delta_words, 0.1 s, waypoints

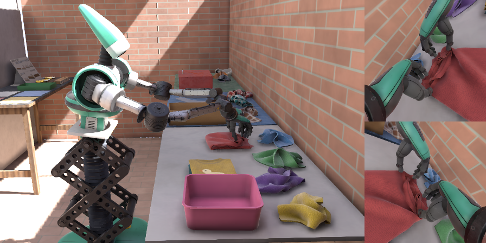R 267 540 1671, 11 99 9, 75 -15 64, 35, tips 15 22 124, 21 72 125, 4 72 125, -13 72 121, -27 74 109. L 264 542 1788, 11 99 -8, -78 13 61, 36, tips 15 -22 124, 21 -72 125, 4 -72 125, -12 -72 122, -28 -74 109. Base. Camera 600, -1 27 96, 100 2 0

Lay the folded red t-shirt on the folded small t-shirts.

R left 5 away 5 tipaway 1 cw 3 tipright 1t500499500i500500500m500500500r500500500l499500500 L left 5 up 5 away 5 cw 1 tipleft 1 open 1t500500500i500500500m500500501r500500500l500501500 B499500500
